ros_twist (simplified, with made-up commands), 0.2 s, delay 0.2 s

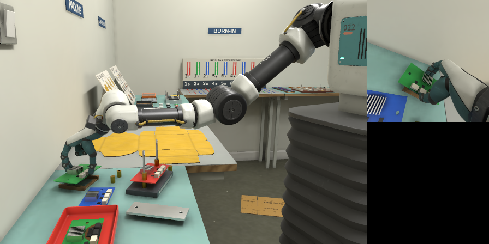R 649 -422 849, 4 -4 -100, 77 -63 6, 55, tips 15 12 124, 24 82 125, 7 82 125, -10 40 61, -21 40 55. Base. Camera 757 500 1190, -42 -88 -22, -90 43 0

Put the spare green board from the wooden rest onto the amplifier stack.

twist: {linear: {x: -0.113, y: 0.065, z: 0.174}, angular: {x: 0.00, y: 0.00, z: 0.00}}
gripper: {position: 0.040}
thumb: {thumb_x: 0.000, thumb_y: 0.000, thumb_z: 0.000}
index: {index_x: 0.000, index_y: 0.000, index_z: 0.000}
middle: {middle_x: 0.000, middle_y: 0.000, middle_z: 0.000}
ring: {ring_x: 0.000, ring_y: 0.002, ring_z: -0.007}
little: {little_x: 0.000, little_y: 0.002, little_z: -0.007}
cmd_vel: {linear: {x: 0.000, y: 0.000}, angular: {z: 0.00}}
